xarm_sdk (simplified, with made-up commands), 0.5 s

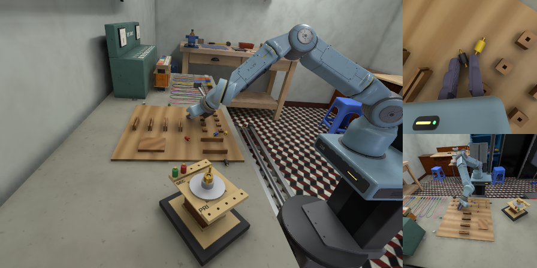R 761 -132 23, 52 -48 -71, -67 -74 0, 17. Base. Camera 810 618 377, -11 -85 -51, -99 7 9
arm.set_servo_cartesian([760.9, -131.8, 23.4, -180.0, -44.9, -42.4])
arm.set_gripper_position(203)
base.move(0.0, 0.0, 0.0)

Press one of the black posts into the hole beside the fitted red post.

arm.set_servo_cartesian([760.6, -132.1, 22.4, -180.1, -44.8, -42.3])
arm.set_gripper_position(0)
base.move(0.0, -0.1, 0.0)
